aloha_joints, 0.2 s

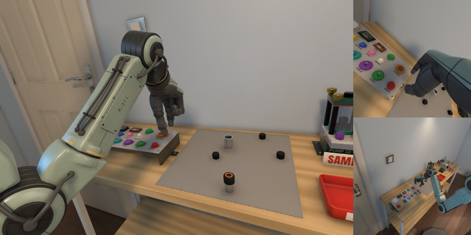R joints -4 10 123 18 -100 -21, 554 109 104, -1 1 -100, 84 55 0, 25, tips 19 26 149, 20 87 150, 8 52 90, -13 49 80. Torso joints 588. Camera 244 -345 333, 57 74 -35, 76 -64 -12
[-0.061, 0.179, 2.152, 0.314, -1.747, -0.369, 0.21, 0.019, 0.026, 0.149, 0.020, 0.087, 0.150, 0.008, 0.052, 0.090, -0.013, 0.049, 0.080, 0.588]

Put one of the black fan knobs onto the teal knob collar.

[0.027, 0.219, 2.095, 0.315, -1.730, -0.397, 0.21, 0.019, 0.026, 0.149, 0.020, 0.086, 0.150, 0.007, 0.053, 0.089, -0.013, 0.049, 0.080, 0.588]
